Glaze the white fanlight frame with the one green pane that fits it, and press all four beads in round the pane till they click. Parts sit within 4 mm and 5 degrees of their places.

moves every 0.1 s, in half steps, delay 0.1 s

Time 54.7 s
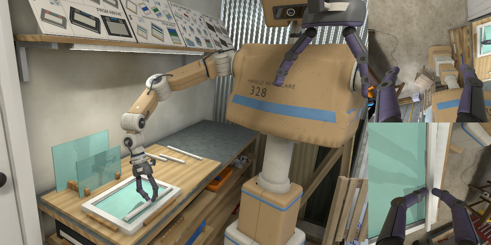C516 R472637456531591475579460453006t500489645i500512646e475536509 L560510361500600500431500572126t500575646i500426647e616443388

R507502503503500497500
R504504501505498497500
R504506499505500497500
R505504497
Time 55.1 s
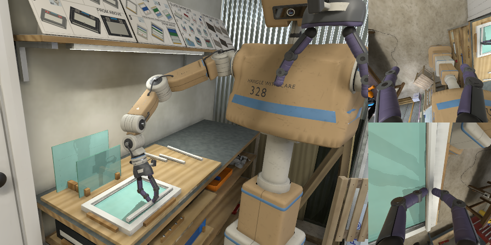C516 R473638457533591477578460453006t500489645i500512646e476537505 L560510361500600500431500572126t500575646i500426647e616443388

R507500496502500500500
R507498496t500514493i500480490
R507498496
R505498497502500500500
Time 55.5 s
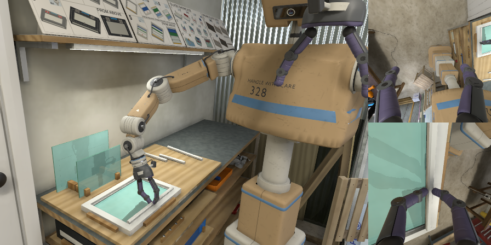C516 R474639456534592478578460452006t500489645i500512646e476537504 L560510361500600500431500572126t500575646i500426647e616443388

R506498499
hold
hold
R506502499
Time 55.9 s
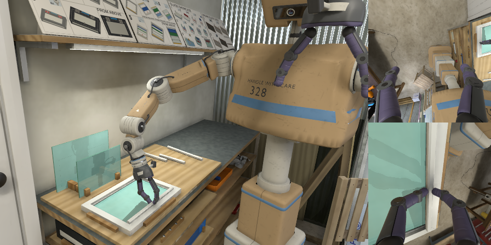C516 R474639456534592479578460451006t500489644i500512646e477537503 L560510361500600500431500572126t500575646i500426647e616443388

R506506499
R506514499
R506520499
R506522499t500511495i500477489
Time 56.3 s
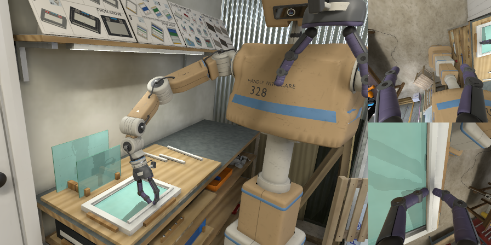C516 R473640456534592479578460452006t500491643i500514645e477538502 L560510361500600500431500572126t500575646i500426647e615443388

R508522498
R508520498
hold
R508514498
R508510498
